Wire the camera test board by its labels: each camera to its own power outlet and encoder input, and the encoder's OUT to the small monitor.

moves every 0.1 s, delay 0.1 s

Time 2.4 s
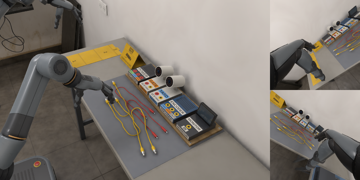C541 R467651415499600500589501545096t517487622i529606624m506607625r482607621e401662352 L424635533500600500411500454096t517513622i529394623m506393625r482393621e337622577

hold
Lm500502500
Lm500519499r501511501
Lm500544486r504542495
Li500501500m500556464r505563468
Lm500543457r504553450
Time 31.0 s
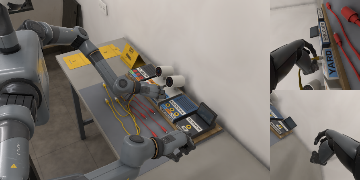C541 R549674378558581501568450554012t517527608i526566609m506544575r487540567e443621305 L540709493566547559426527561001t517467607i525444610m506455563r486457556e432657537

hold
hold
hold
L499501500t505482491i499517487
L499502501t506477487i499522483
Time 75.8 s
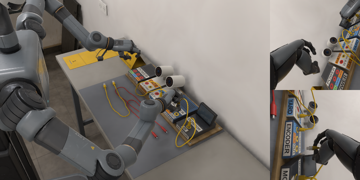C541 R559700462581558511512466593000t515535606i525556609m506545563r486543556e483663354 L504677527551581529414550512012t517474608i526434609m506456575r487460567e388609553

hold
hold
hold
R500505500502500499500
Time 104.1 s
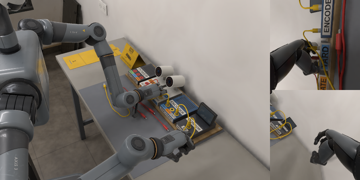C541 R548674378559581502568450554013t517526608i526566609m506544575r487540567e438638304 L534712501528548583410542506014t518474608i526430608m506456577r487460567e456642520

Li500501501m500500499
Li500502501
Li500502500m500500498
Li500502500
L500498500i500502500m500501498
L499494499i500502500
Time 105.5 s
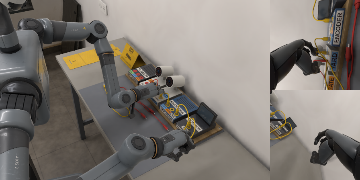C541 R548674378559581501568450554013t517526608i526566609m506544575r487540567e438638304 L528702488526552581410543502014t517475608i526433609m506456575r487460567e458639519

L489497473477492502500t500517510i502482510
L493499478471490502500t499516514i501484516
L496500481468489502500t499512513e491511508
L497500481466489502500e490510509
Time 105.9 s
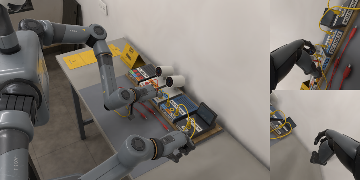C541 R548674378559581502568450554013t517526608i526566609m506544575r487540567e437638304 L524702476517578560410537476044t517494620i527411622m506456575r487460567e457644518

L498500480465489502500t500502502i500500501e488513510
L498500480466489502500e487514510
L497500480466489502500e486515510
L498501481466489502500e484516510
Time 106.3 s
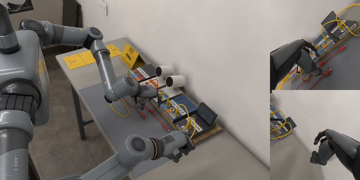C541 R548674378559581502568450554013t517526608i526566609m506544575r487540567e438638304 L523703466509598516416516448048t516498624i527410625m506456575r487460567e452649522

L499502481467489502500e483518508
L501503481470490502500e485517506
L504507483476492501500
L509511485483495501500
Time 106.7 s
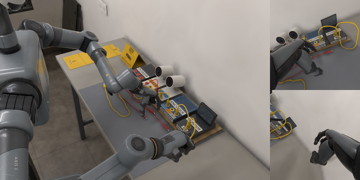C541 R548674378559581502568450554013t517526608i526566609m506544575r487540567e438638304 L523704456508595471426486435048t516498624i528410625m506456575r487460567e445656526

L512513487490497500500
L513514490495499500500
L510511494
L506506497
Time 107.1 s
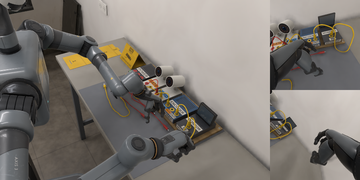C541 R548674378559581502568450554013t517526608i526566609m506544575r487540567e438638304 L529709451509591459428477434048t516498624i528410625m506456575r487460567e445661522

L503503499
L501501499
L501501499
hold
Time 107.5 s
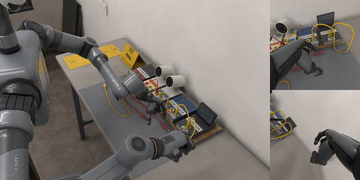C541 R548674378559581502568450554013t517526608i526566609m506544575r487540567e438638304 L530711450509591459428478434048t516498624i528410625m506456575r487460567e446661521

hold
hold
L502504503
L504509504
L505514505500501500500
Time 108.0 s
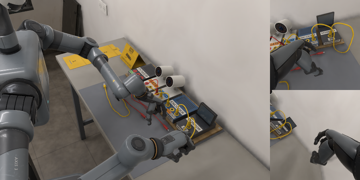C541 R548674378559581502568450554013t517526608i526566609m506544575r487540567e438638304 L531711450509591459428478434048t516498624i528410625m506456575r487460567e446662520

L505516505
L503515504500501500500
L501513501e499501499
L499510499
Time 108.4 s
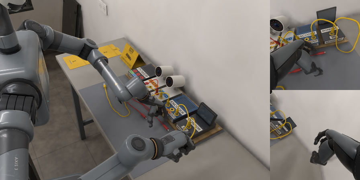C541 R548674378559581502568450554013t517526608i526566609m506544575r487540567e438638304 L532718452508591459427478435048t516498624i528410625m506456575r487460567e445663520

L498508499
L495505498
L491501496
L488500495
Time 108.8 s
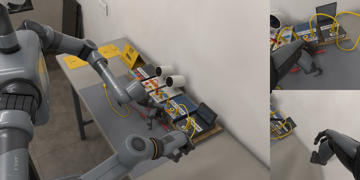C541 R548675378559581502568450554013t517526608i526566609m506544575r487540567e438638304 L531721452509591459427478435048t516498624i528410625m506456575r487460567e444664519

L487500494
L486500494
L486499493
L488498494
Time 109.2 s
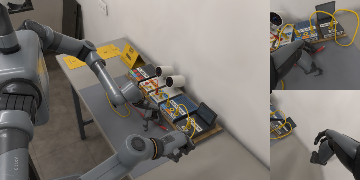C541 R548674378559581502568450554013t517526608i526566609m506544575r487540567e438638304 L526721449509591459427478435048t516498624i528410625m506456575r487460567e442666520

L490496496
L495494498e501497503
L499492500t501499499i500503496e503495503
L501492500t501495494i500509489
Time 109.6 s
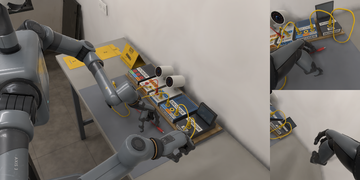C541 R548674378559581502568450554013t517526608i526566609m506544575r487540567e438638304 L522720447509591459427478435048t516498624i528410625m506456575r487460567e442666521

L501493500t501489486i500512485
L501493500500500499500t500489485i499511488
L503494500t500490489i499510494
L506497500501500498500t500490495i499510498
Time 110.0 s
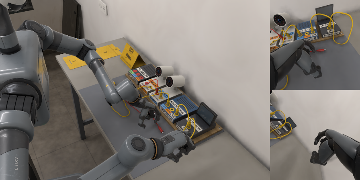C541 R548674378559581502568450554013t517526608i526566609m506544575r487540567e438638304 L522717447509591459427478435034t518489615i527421612m506456575r487460567e442665521

L507500500501500497500t500490499i500505500
L508502499501500497500t500496500i500505500
L508503499502500497500t500499500
L508503500502500496500t500500499
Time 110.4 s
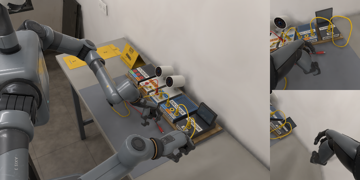C541 R548674378559581502568450554013t517526608i526566609m506544575r487540567e438638304 L525716448512591460426481435017t517477608i526431609m506456575r487460567e443665520

L508502500501500496500t500498500
L508502500501500497500
L508502500502500497500t500497499i500504498m500500499r500500499
L508503500502500497500t500499500i500501500m500501500r500499500
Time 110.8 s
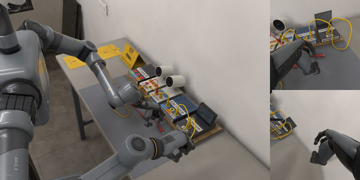C541 R548674378559581502568450554013t517526608i526566609m506544575r487540567e438638304 L529717447517591462425487435014t517476608i526434609m506456575r487460567e444665519

L507503500501500497500t500497499i500503499m500500499r500500499
L505502500501500497500t500499501i500498501m500500501r500500501
L503501500
hold
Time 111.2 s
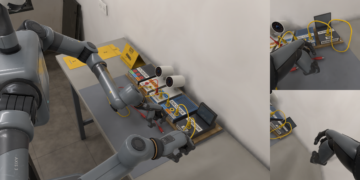C541 R548674378559581502568450554013t517526608i526566609m506544575r487540567e438638304 L532718448520591465425492434010t517473607i526436608m506456575r487460566e445666517

L501500500
L501500500500500499500m500500499
hold
hold
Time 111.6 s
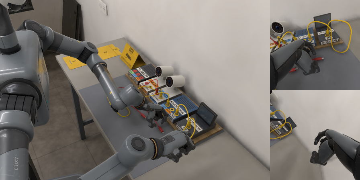C541 R548674378559581502568450554013t517526608i526566609m506544575r487540567e438638304 L533718448521591465425492435011t517473608i526434609m506456576r487460567e445666517

hold
L501503501500502500500
L503507501500504500500e501496502
L504512501500506500500
L504514501500508500500
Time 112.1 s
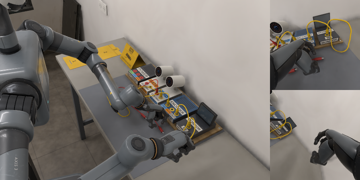C541 R548674378559581502568450554013t517526608i526566609m506544575r487540567e438638304 L533719448521591465424493436011t517473608i526434609m506456575r487460567e445665517

L502515501500506500500
L501512500500503500500
L501509500
L500506500
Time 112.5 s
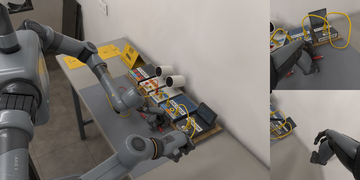C541 R548674378559581502568450554013t517526608i526566609m506544575r487540567e438638304 L535726448517591463418493443011t517473608i526434609m506456575r487460567e445666517

hold
hold
Lt500498500i500503500
Lt500496500i500505500
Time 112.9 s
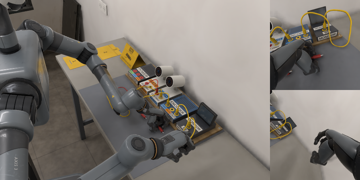C541 R548674378559581502568450554013t517526608i526566609m506544575r487540567e438638304 L535727448517591463418493443011t518473608i526434609m506456575r487460567e444666516

hold
Li499505500
Lt499498500i499505500
Lt499498500i499505500
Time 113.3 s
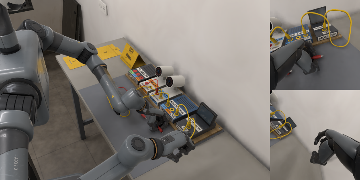C541 R548674378559581502568450554013t517526608i526566609m506544575r487540567e438638304 L535727448517591463418493443006t518470608i525439609m506456575r487460567e444666516

Lt499498500i499505500
Lt500497500i500505500
Lt500496500i500500499
Lt500497499i500503498r500500499
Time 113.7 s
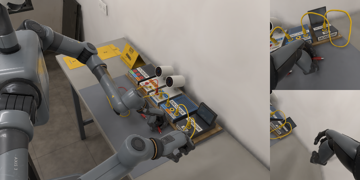C541 R548674378559581502568450554013t517526608i526566609m506544575r487540567e438638304 L535727448517591463418493443001t518468608i525445609m506456575r487460567e444666516

Lt501491496i499509495m500500497r500500497
Lt502486493i499514492
Lt502485492i499514491m500500497r500500497
Li499514491m500500497r500500497
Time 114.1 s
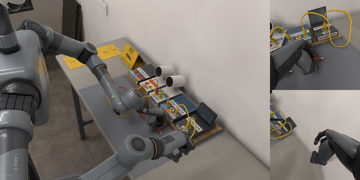C541 R548674378559581502568450554013t517526608i526566609m506544575r487540567e438638304 L535727448517591463418493443000t517467607i525446609m506456572r487460565e444666517

Lm500500497r500500497
Lt503485493m500500497r500500497
Lm500500497r500500497
hold
